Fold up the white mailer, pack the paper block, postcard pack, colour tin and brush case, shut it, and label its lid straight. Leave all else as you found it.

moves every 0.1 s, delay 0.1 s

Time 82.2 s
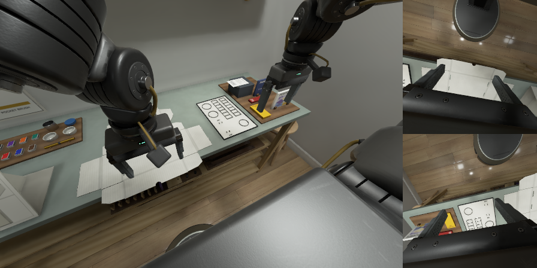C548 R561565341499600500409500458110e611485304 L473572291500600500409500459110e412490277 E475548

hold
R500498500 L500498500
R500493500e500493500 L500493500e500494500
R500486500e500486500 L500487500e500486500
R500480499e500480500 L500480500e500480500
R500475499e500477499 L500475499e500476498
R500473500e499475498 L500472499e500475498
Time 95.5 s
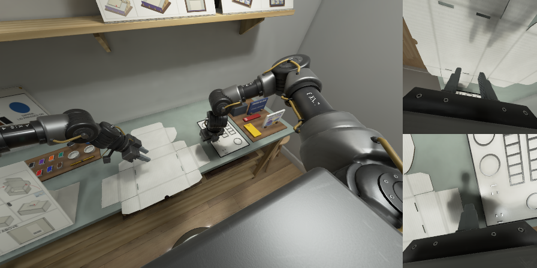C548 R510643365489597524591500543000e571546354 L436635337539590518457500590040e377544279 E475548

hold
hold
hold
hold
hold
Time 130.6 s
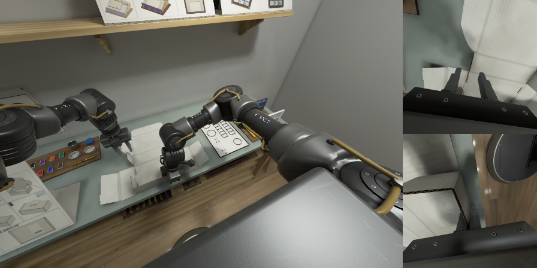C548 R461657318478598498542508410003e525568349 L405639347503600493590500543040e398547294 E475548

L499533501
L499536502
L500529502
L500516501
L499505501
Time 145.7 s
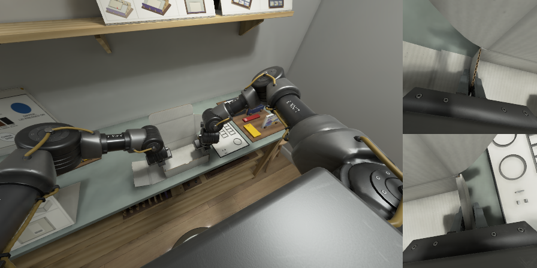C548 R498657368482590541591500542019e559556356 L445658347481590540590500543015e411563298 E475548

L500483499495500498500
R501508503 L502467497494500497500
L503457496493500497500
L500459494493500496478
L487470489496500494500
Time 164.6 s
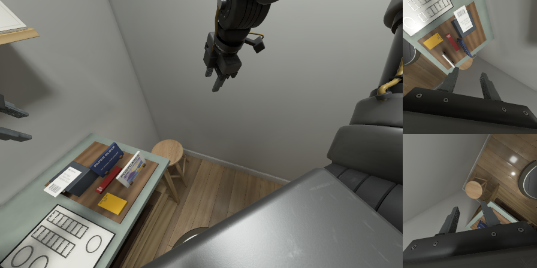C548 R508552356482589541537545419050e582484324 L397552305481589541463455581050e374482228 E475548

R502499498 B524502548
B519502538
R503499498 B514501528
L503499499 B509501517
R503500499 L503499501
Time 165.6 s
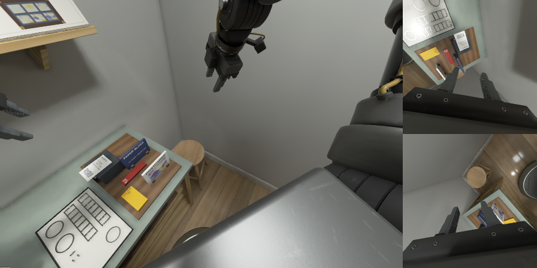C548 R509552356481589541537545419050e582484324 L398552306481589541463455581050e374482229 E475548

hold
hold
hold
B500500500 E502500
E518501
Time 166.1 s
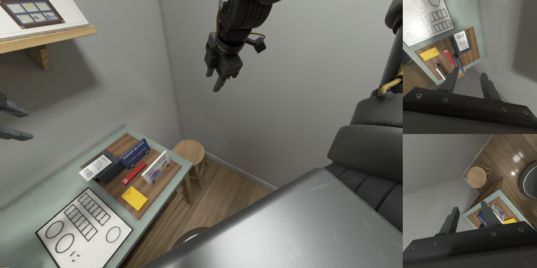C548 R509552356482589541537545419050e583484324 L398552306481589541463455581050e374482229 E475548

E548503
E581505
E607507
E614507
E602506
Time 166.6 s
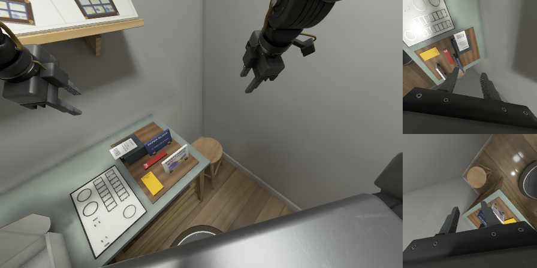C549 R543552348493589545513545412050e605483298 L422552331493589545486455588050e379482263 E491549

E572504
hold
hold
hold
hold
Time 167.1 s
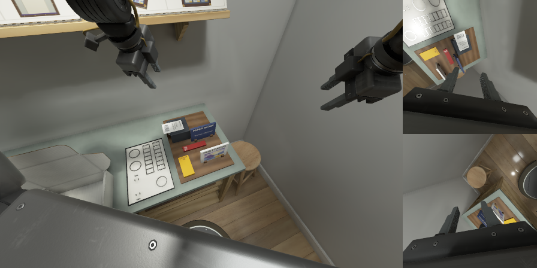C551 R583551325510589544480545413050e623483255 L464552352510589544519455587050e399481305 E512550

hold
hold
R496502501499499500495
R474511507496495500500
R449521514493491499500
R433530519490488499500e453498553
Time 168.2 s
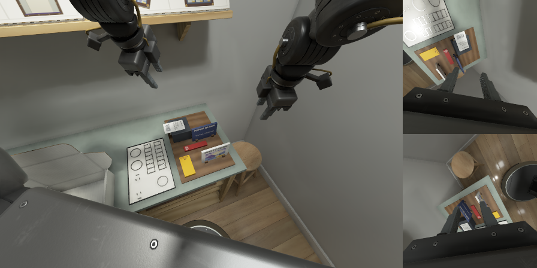C551 R546572334503597526504526403045e597486283 L465552353510589544519455587050e400481306 E513550

R454554510490488500500
R460556509490488500500
R466558506491489500500e464539530
R472561505492489500500e466541526
R476561504492489500500
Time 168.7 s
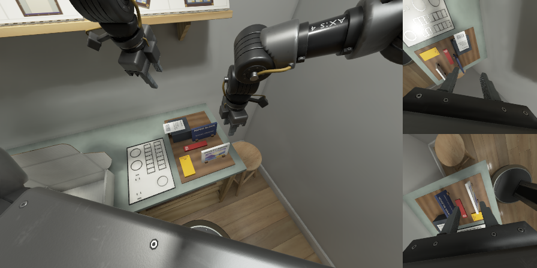C551 R525600338500600509523508403045e577503303 L465552353510589544519455587050e400481305 E513550

R478558504492490500500
R486538503495493500500
R494516501
R500502500
hold
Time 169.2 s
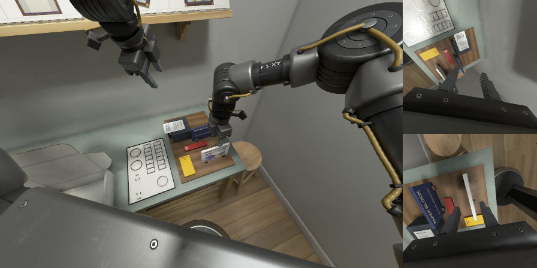C551 R518619339500600499535499406045e565519310 L465552353510589544519455587050e400481305 E513550

hold
hold
R500500501
R501500502
hold
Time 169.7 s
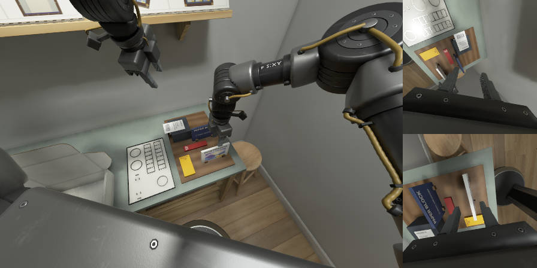C551 R518619340500600500535500406045e565519310 L465552353510589544519455587050e400481305 E513550

hold
hold
hold
R499515499
R498529497500501500500
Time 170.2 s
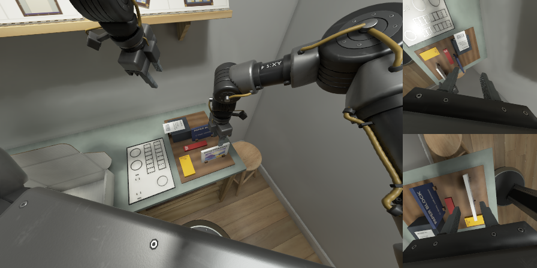C551 R518619340500600500535500406045e565520311 L465551353510589544519455587050e400481305 E513550

R498535497
R499529499
R500526499e494517504
R500522499
R500514499
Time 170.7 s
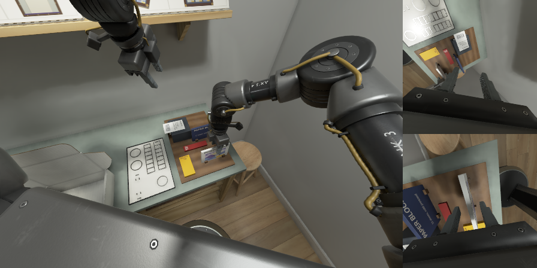C551 R517634339500600500534500406045e563530313 L465552353510589544520455587050e400481305 E513550

R500505500
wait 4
R500500499
hold
hold
R500499499
hold
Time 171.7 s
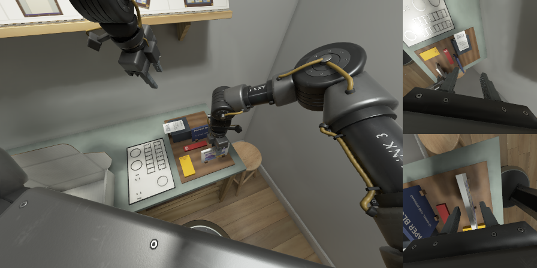C551 R517637339500600500534500406045e563532314 L465552353510589544520455587050e400481306 E513550

hold
R500500500500500499460
R500500500500500499460
R500500500500500500460
R501500500500500500472
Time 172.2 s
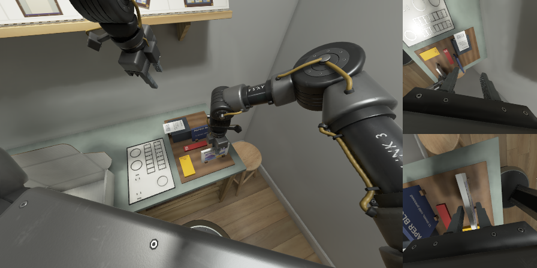C551 R517636339501600500534500406021e562532314 L465552353510589544519455587050e400481306 E513550

hold
hold
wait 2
R500497500
R500479500
R501458499
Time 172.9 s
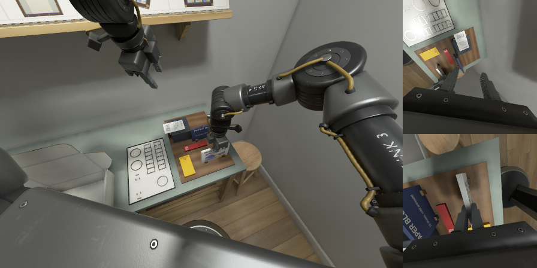C551 R517636339500600500534500406009e562532314 L465552353510589544520455587050e400481305 E513550

R504442499502502500500
R508437498503504501500e516453485 L501504499499499500495
R516432497506507501500e525448480 L504530501492491499500
R525429496508510501500e533446474 L508559504485482499500
R533430495510512500500 L513576507482478499500
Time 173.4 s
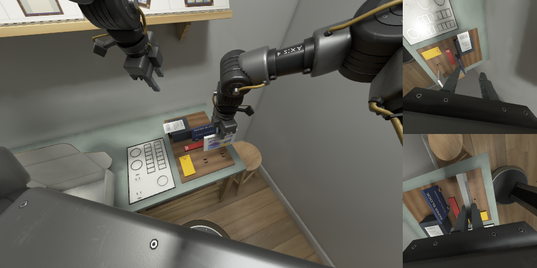C550 R522606339500600507528506404009e570512308 L466559353508592539512460591045e402483309 E513550

R539432495510513501500 L517579509482478499500
R545436492510513501500 L521574510483480499500e536541544
R551438490511514501500 L525571511485482499500e539544540
R556444487511514500500 L531562515488485499500e543543534
R562450486511514500500 L538555519490487499500e546542528
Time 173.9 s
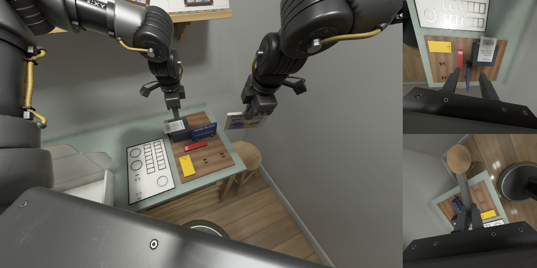C551 R543574334502597525506525403009e591490290 L476596358499599512479489597045e420501330 E513550

R567457486510513500500 L545544526493491499500e552537521
R570462486510513501500 L550536530496494499500e558534514
R574466485511514501500 L554529533497496499500
R570471484510513500500e544499444 L552525530498497499500
R547482489507508500500e526498461 L534515520
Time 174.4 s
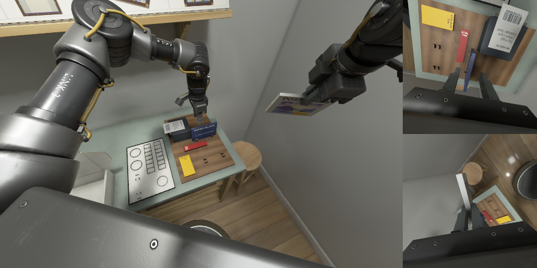C551 R576554327508591541484542411009e616482264 L498616371499600500466500594045e447520340 E513550

R519493495 L514505509
hold
hold
hold
R502500500
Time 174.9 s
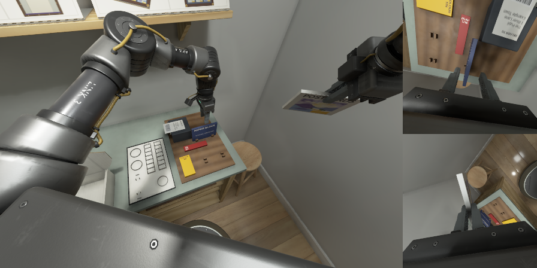C551 R584551325510589544480546413009e624482254 L505619375500600500465500594045e459526339 E513550

hold
R503500499 L503499499
R502500500 L502499500
hold
hold
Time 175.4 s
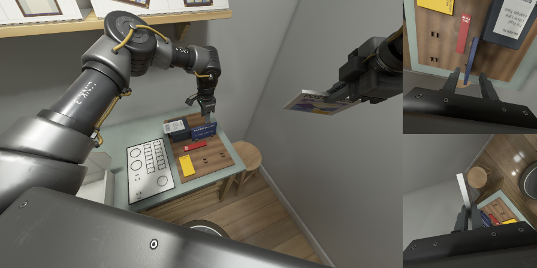C551 R585551325510589544480546413009e623483254 L505619375500600500465500594045e459525339 E513550

hold
hold
L499514499500499500500
L498529499
L497535499
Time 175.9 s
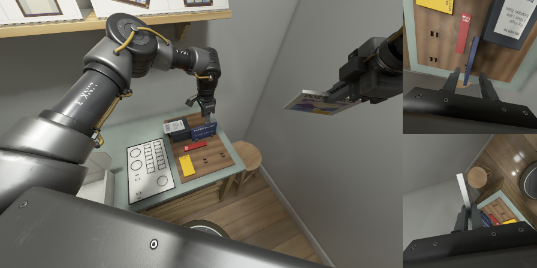C551 R585551325510589544480546413009e623483254 L505622375500600500465500594045e459526340 E513550

L498531500
L499526500
L500522499
L500514499
hold
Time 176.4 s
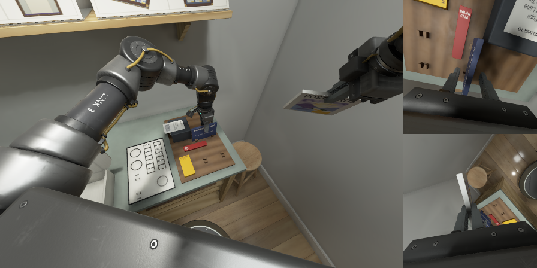C551 R585551325510589544480546413009e623483254 L505636374500600500465500594045e459537341 E513550

hold
hold
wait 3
L498500500
hold
hold
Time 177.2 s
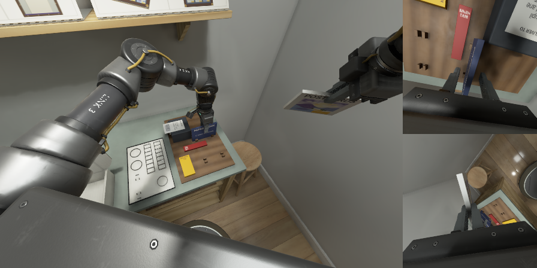C551 R585551325510589544480545413009e623483254 L504636374500600500465500593045e459538342 E513550

hold
L500500500500500500460
L500500500500500500460
L500500500500500500460
L500500500500500500472
hold
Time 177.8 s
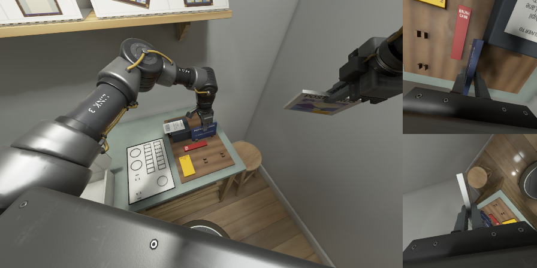C551 R585551325510589544480546413009e623483254 L504636374500600500465500593014e459538342 E513550

L499500500
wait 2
L500496500
L500479500
L499461499e495469496
L494452497
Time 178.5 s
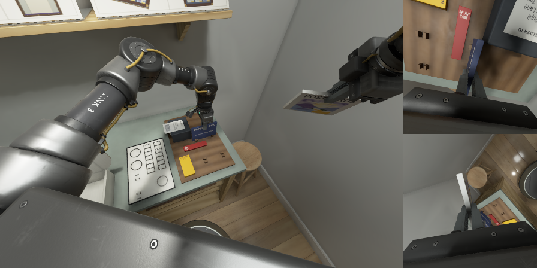C551 R585551325510589544480545413009e623483253 L504634374500600500465500594010e459536341 E513550

L486453492
L471459483501502500500
L457465474502503500500
L448466470503505500500e438465491
L448463469504506500500e440464485
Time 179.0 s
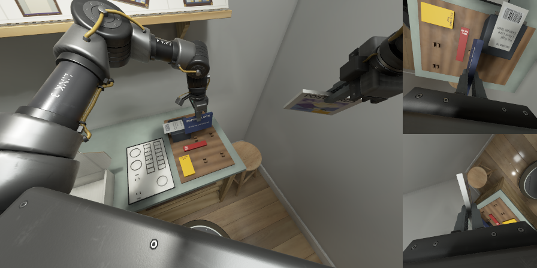C551 R585551325510589544480545413009e623483253 L494613369500600502466498594010e443518340 E513550

L454456473507509501500e447462479
L462449477509512501500e453460473
L469440483511515502500
L474435486513517502500
L479430490515519502500
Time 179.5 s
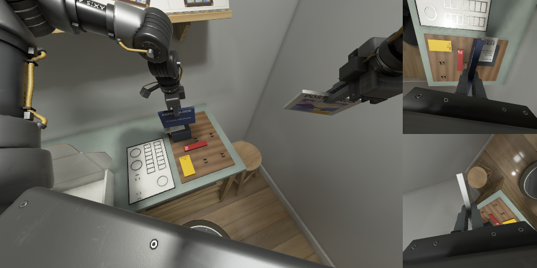C551 R585551325510589544480545413009e623483254 L473590357501599516483485597010e417500329 E513550

L483428493517520501500e467463456
L487426496518521502500e469467454
L491433497517520502500e473475459
L496457498511513501500e483487474
L499482500
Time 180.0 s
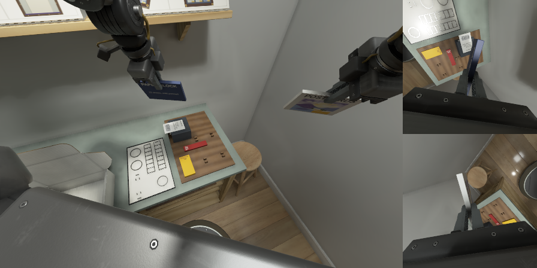C551 R585551325510589544480546413009e624483254 L465556354508591541515458589010e401483308 E513550

L500498502500501500500
hold
hold
hold
hold
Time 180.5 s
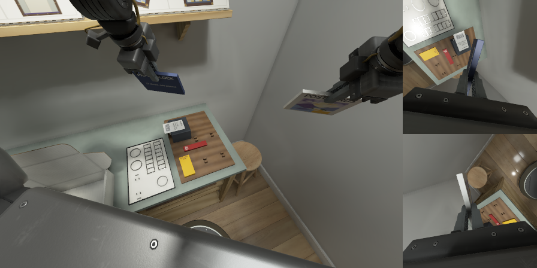C551 R585551325510589544480545413009e623483253 L465551353510589544520455587010e399482305 E513550

L500500499
hold
hold
L500500499
hold
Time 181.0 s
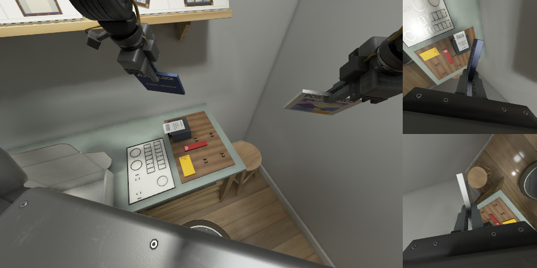C551 R585551325510589544480545413009e623483253 L465551353510589544520455587010e399482306 E513550

hold
hold
B499500504
B495500513
B490500527
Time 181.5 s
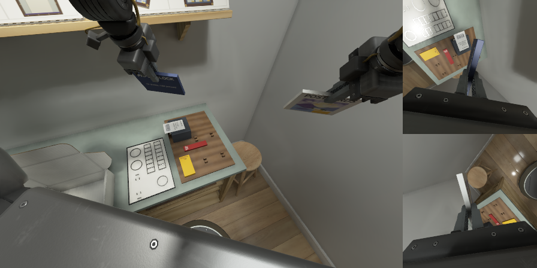C551 R585551325510589544480545413009e623483253 L465551353510589544520455587010e399482306 E513550

R497498498 L497499498 B485499541
B481499553
B478499561
R498499500 L498499498 B475498568
B473498574
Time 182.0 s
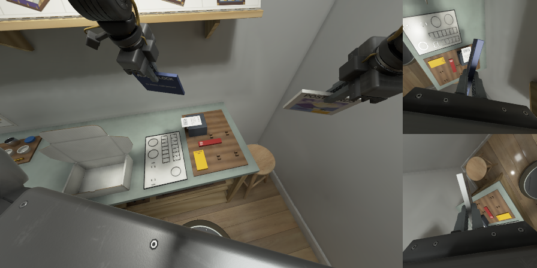C551 R585551325510589544480545413009e623483254 L464551353510589544520455587010e399482305 E513550

B472498576
B473498575
B473498574
B475498568
B478499559
